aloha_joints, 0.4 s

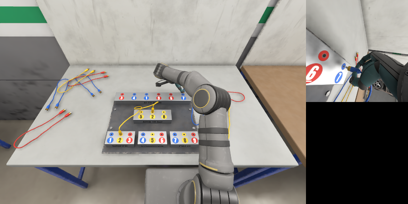R joints 9 55 38 69 98 -85 -122, 580 -28 81, -38 -54 -75, 86 -51 -6, 4, tips 15 27 90, 16 48 92, 5 38 53. Torso joints 523. Base. Head 0 50. Camera 17 159 650, 64 0 -77, 0 -100 0
[0.153, 0.955, 0.667, 1.205, 1.712, -1.487, -2.135, 0.05, 0.015, 0.027, 0.090, 0.016, 0.048, 0.092, 0.005, 0.038, 0.053, 0.523, 0.000, 0.000, 0.000, 0.001, 0.873]

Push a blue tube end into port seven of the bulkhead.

[0.099, 0.987, 0.619, 1.204, 1.652, -1.522, -2.091, 0.00, 0.015, 0.032, 0.088, 0.016, 0.042, 0.088, 0.005, 0.038, 0.053, 0.523, 0.000, 0.000, 0.000, 0.000, 0.873]
